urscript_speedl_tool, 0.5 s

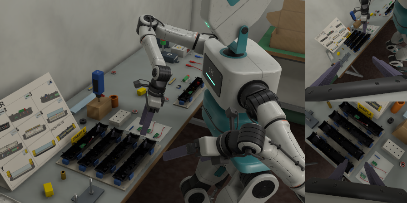R -17 922 1312, -27 96 -5, -7 3 100, 67. L 117 722 879, -53 67 53, 84 34 41, 128. Base. Camera 1009, 1 52 86, 100 -3 0

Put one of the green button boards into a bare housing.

speedl(in_tool([-0.089, 0.067, 0.004, -0.09, -0.29, 0.64]), a=5) # right
rq_move(123) # right
speedl(in_tool([0.000, 0.000, 0.000, 0.00, 0.00, 0.00]), a=5) # left
rq_move(0) # left
set_base([0.000, 0.000, 0.000])
